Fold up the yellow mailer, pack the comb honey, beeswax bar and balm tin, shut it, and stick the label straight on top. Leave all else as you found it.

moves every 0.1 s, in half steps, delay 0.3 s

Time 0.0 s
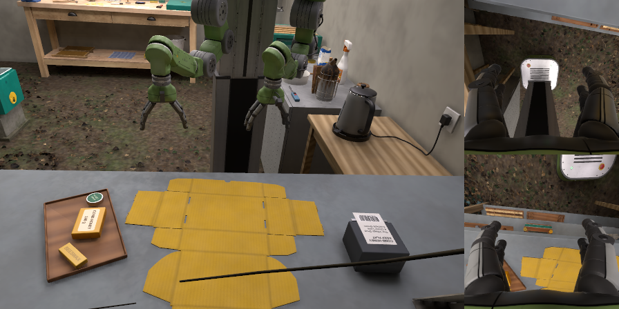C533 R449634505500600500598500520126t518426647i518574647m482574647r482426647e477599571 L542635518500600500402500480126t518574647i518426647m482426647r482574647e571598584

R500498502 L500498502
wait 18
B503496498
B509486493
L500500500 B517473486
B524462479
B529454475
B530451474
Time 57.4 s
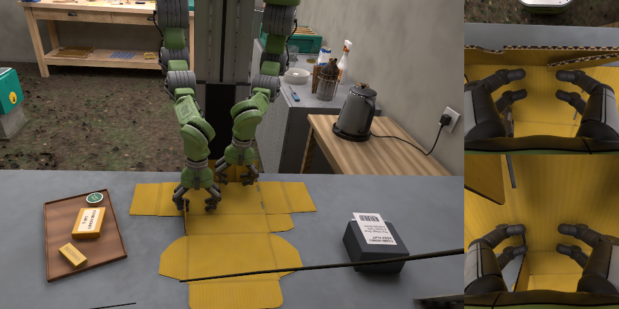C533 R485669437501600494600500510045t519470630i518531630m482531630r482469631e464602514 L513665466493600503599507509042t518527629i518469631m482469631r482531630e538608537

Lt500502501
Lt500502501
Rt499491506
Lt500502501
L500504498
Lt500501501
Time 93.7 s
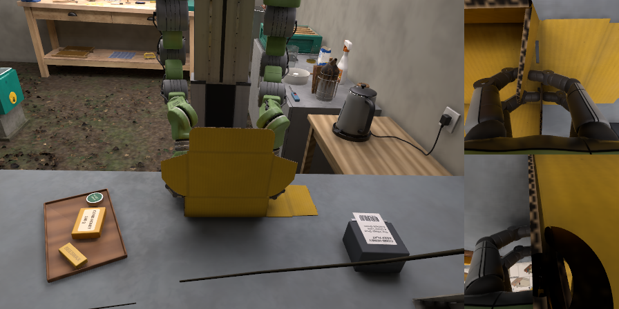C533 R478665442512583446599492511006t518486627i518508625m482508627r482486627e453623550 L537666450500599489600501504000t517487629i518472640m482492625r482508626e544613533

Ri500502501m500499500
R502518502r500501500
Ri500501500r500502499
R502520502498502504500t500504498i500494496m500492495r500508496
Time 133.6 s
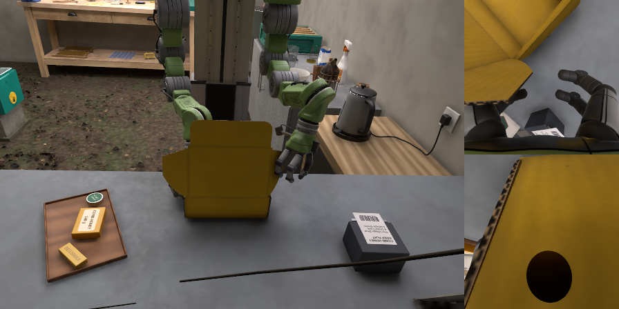C533 R478666441495582443600507501005t518485628i518506625m482507628r482486629e455619549 L553641443482596477561529573046t518531631i518468631m482469631r482531631e553601531

L448504494504468496500
L457502491502466498500
L461504489502466498500i500500501
L465502483502464498500
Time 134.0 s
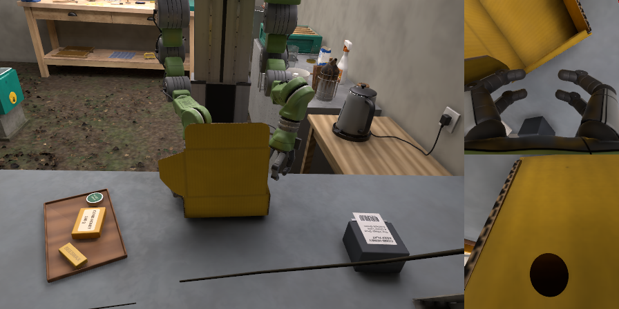C533 R478666441496582443600506501005t518485628i518507625m482506628r482485629e455619549 L541643448486597478550526583045t518531631i518469630m482469631r482531631e548602535

L470502478502464498500i500499501
L472502472502464498500
L476502470500468500500i500499500
L484500475500476500500
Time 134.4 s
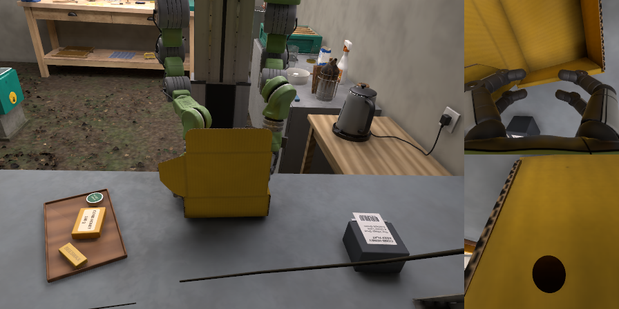C533 R478666441496582443600506501005t518485628i518507625m482506628r482485629e455619549 L534643446492597477530525592045t518531631i518470631m482469631r482531631e544601534

L490500479498484500500
hold
Li500497500
L498502496
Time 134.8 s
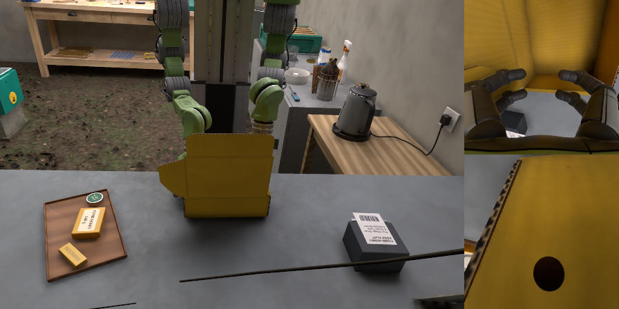C533 R478666441496582443600506501005t518485628i518507625m482507628r482485629e455619549 L528643441499597476504524597045t518531631i518470631m482469631r482531631e541598529

Li500496500
Li500495501
hold
R500502498500500500500 Li500495501
Li500495501
Li500495501
hold
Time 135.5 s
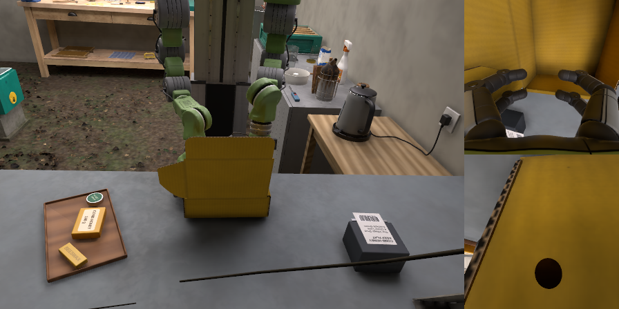C533 R478666441495582443600506501005t518485628i518507625m482506628r482485629e455619549 L528643439500597475501525597044t518531631i518471630m482469631r482531631e540598529

Li500497500
R500498502500500500500 Li500498500
Li500499500
hold
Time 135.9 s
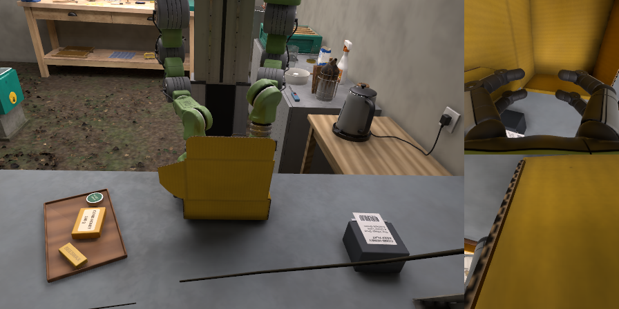C533 R478666440495582443600506500005t518486629i518507626m482507629r482486629e455619548 L528644439499597476501524597047t518531631i518468631m482469631r482531631e540598529

hold
Li500500499
Rt500507497i500492496m500489493r500512494 L502498506i500501500
Rt500501500i500499500m500499500r500502500 L503498516
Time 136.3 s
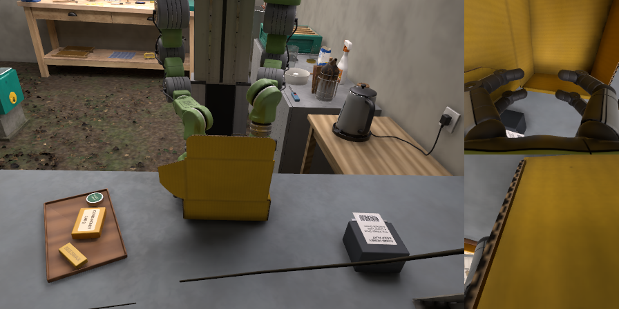C533 R478666440494583444600507499005t518486629i518507626m482507629r482486630e455619548 L528644439499597476501524597048t518531631i518467631m482469631r482531631e540598529

Rt500499500i500501500m500501500r500499500 L504496530
Rt500498500i500502500m500502500 L507496547502502500500
Rt500498499m500502499r500499499 L508496551502508498500
Rt500498500i500503500m500503500r500498500 L509496545502516496500
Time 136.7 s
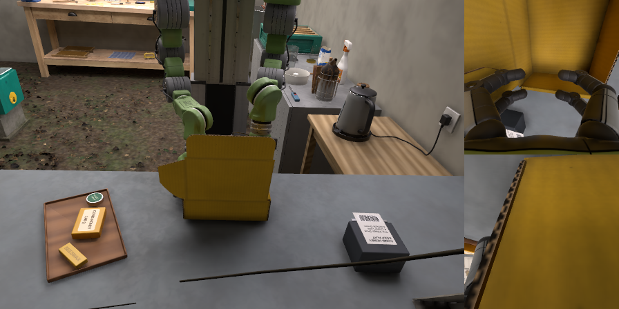C533 R478666440494583444600507499006t517486629i518507627m482507630r482485630e455618548 L528643440499597475501525597046t518531631i518468631m482469631r482531631e541598530

Rt500492502i500510502m500512501r500492500 L506498531504524496500i500501500
R500500502t501488501i500517503m500518501r500485500 L505498518506530496500
Rt501487500i500518503m500519501r500485500 L501498510506536494500
Rt501493500i500513502r500492500 L501498508504538494500
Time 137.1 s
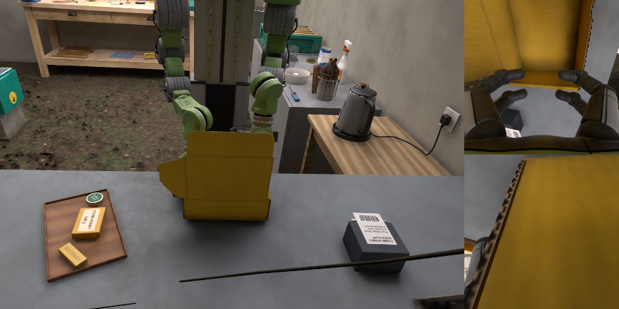C533 R478666440494582444600507500012t517482629i518510627m482510629r482482630e455619548 L529642450499597476510524597046t518531631i518468631m482469631r482531631e542600538

R498506504r500498500 L501498510504536494500
R497520508500498500500r500501500 L503498510504536494500
R497524512502498500500i500503501 L503498510504536494500
R497518512504498500500i500504502 L501498508506538496500
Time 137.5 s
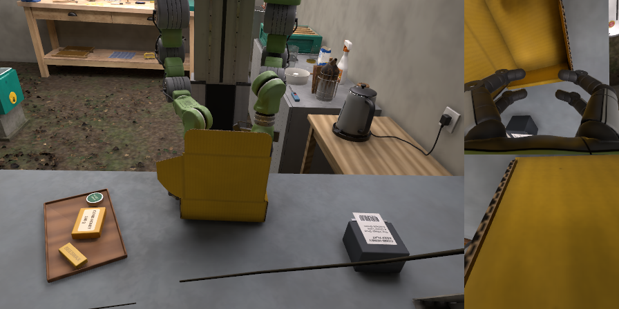C533 R478666440495582444600506500043t518469630i518528630m482529631r482468630e455619548 L530642452497598480535520592046t518531631i518469631m482469631r482531631e543600539

R497508510i500505504 L499498508506538494500
R498500506i500506504 L500498506504536494500
R498490506i500507505 L501498508504536494500
R498480506500502500500 L501498510504536494500
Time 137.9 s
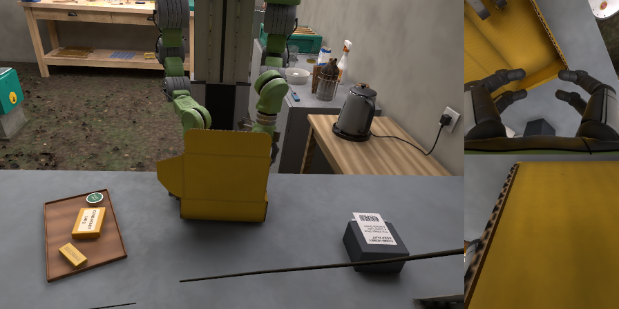C533 R478667441496583444600505501043t519469631i518528628m482531631r482469631e455619549 L530641454495599485559515579046t518531631i518469631m482469631r482531631e543600538

R500466506502506496500i500505503 L501498510504536496500
R497450508505510492500i500500499 L501498510504536496500
R495440512509514489500i500497498 L503500508504536494500
R495436514511516487500 L502506506504538494500
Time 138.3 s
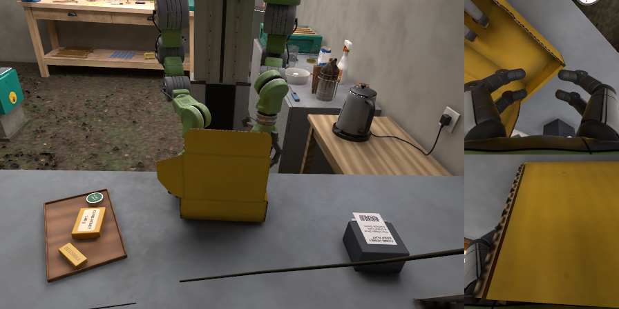C533 R477664442496583445600505500049t519469631i518534633m482531631r482469631e455618549 L530641456496599489579510561046t518531631i518469631m482469631r482531631e543599537

R489434511513516485500i500498499 L502512502504536494500
R479438506513518485500 L502518498504536494500
R464448499515522483500 L504524498504536494500e497516486
R446462492518524479500 L504526498504534496500e499518486
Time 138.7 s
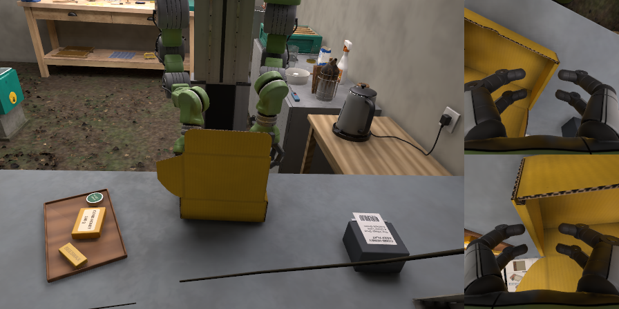C533 R477652444498587451599497490047t519469631i518532631m482531631r482469631e455614547 L531642457497600494593505537046t518531631i518469631m482469631r482531631e543599535

R429476487518526477500 L502534498504528496500e499520492
R417488484518526479500 L500548500502520498500e498524498
R411496483518526479500 L500564502500512498500
R413496485516526479500 L502572502
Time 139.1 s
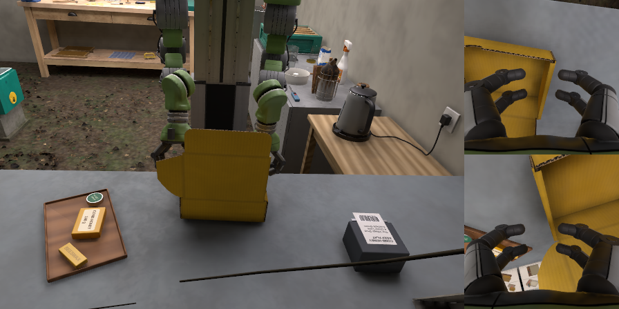C533 R470643444502591459596487476046t519469631i518531631m482531631r482469631e454608542 L532647456499600497599501515046t518531631i518469631m482469631r482531631e542602533

R425498488513522483500 L500570502
R446498492511516489500 L500562502
R468498496507510492500 L502546502
R486498499 L502532502
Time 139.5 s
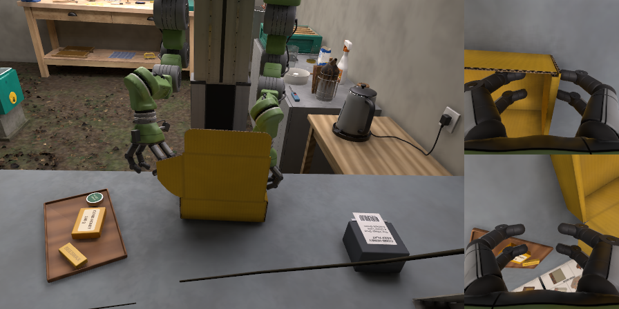C533 R452641440511595470586476456046t519469631i518531631m482531631r482469631e448603534 L532660456500600499600500505046t518531631i518469631m482469631r482531631e542608533

L502520504
L502520504
L504520504i500498502
Lm500498502
